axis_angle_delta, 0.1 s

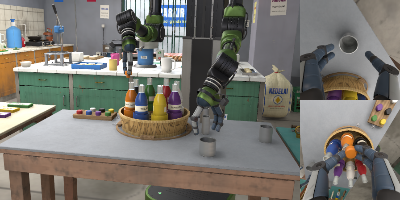R 495 -120 1021, 0 -1 -100, -73 -69 1, 19, tips 0 -18 144, 12 19 146, -12 18 146. L 598 291 858, 0 0 -100, 89 -45 0, 76, tips 0 47 146, 12 -46 147, -12 -46 147. Base. Camera 1627 663 1210, -84 -50 -23, -51 86 1

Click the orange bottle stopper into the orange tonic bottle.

right position: 0.3 2.0 -0.8; rotation: 0.13 0.04 0.99 3.4; gripper: 0.5; thumb: 0.0 2.8 -1.4; index: 0.0 -2.4 -1.1; middle: 0.0 -2.4 -1.1
left position: 0.0 0.0 0.0; gripper: 7.6; thumb: 0.0 0.0 0.0; index: 0.0 0.0 -0.1; middle: 0.0 -0.1 0.0
base: 0.0 0.0 0.0
